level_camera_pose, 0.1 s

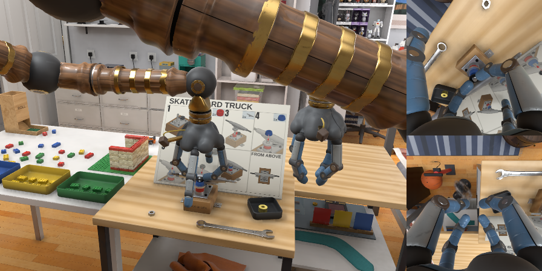R 283 383 795, 0 100 0, -52 0 86, 36, tips 0 -27 179, 28 0 179, 0 28 179, -28 0 178. L -1 451 894, 1 100 7, -97 -1 24, 16, tips 0 18 163, 121 0 174, -1 -18 163, -122 0 174. Base. Camera 543, 1 34 94, 100 -2 0
R571596449500600500448500586036t500500500i500500500m500500500r500500500 L500613474501600507403499524016t500500500i500500500m500500500r500500500 B500500500

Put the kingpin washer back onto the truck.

Ri499500500m500501500 L500614474501600507403499524000t500497498i501500500m500505497
